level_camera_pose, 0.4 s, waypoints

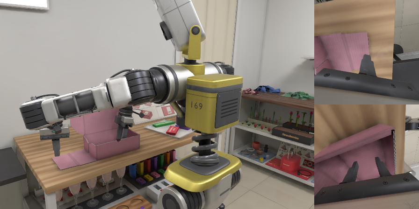R -176 454 1125, -18 97 -13, 50 -3 -87, 50. L -424 454 950, 0 100 0, -95 0 -30, 0. Base. Camera 505, 0 24 97, 100 -1 0
R456614531482597487550497413050 L394613488500600500405500470000 B500500500

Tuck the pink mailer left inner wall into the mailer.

R455622532479597484560500420050 L389619484500600500416500446000
